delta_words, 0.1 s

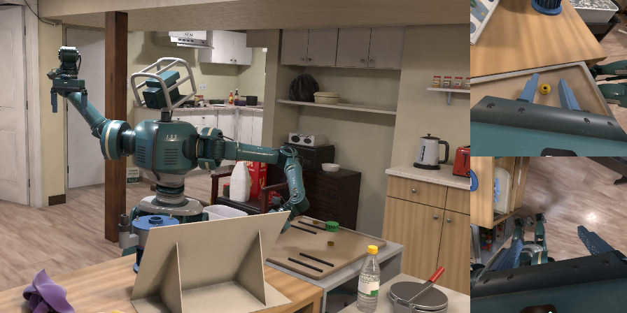R -627 185 1812, 0 100 0, -98 0 20, 110. L 112 601 1652, -74 60 -30, -37 1 93, 40. Base. Camera 652, 1 18 98, 100 -5 0

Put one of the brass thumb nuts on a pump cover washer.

R right 0 L right 1 down 7 tipaway 0 open 1
